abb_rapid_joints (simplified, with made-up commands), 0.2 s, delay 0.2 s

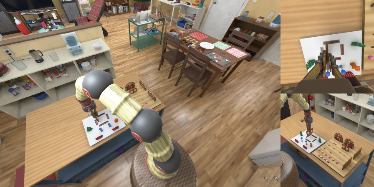R joints -19 32 28 80 -1 39 29, 632 208 979, 0 -1 -100, -16 -99 1, 7. Torso joints 361. Base. Camera 41 150 1846, 50 -37 -78, -58 -81 1
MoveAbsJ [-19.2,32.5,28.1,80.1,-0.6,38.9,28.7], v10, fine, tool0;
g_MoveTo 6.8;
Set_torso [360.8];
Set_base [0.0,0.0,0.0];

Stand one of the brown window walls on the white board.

MoveAbsJ [-21.6,34.2,28.6,79.1,0.3,37.6,25.2], v80, fine, tool0;
g_MoveTo 0.0;
Set_base [-0.1,-0.2,0.0];
